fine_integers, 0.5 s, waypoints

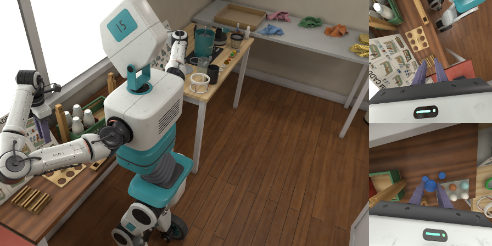R 463 -466 181, 1 0 -100, -34 -94 0, 39. L 310 290 323, 0 0 -100, -96 28 0, 26. Base. Camera -527 883 1184, 31 -70 -64, -89 -45 6
46311,-46551,18114,30918,-5417,154,3863,31015,28998,32270,-18885,25069,-1,2578,0,0,0

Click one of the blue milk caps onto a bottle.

47947,-33024,28407,30979,-5402,55,7,31022,29006,32262,-18885,25069,-13,2579,-1,2,1
